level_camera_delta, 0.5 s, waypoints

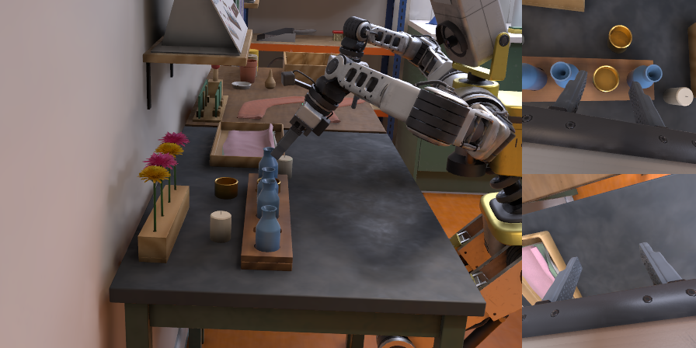R 239 439 1895, -17 98 1, 98 17 -2, 80. L 56 424 1367, -57 81 12, 21 0 98, 58. Base. Camera 1352, 1 33 94, 100 -3 0

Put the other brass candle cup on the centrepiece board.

R500500500 L421526506485562472503
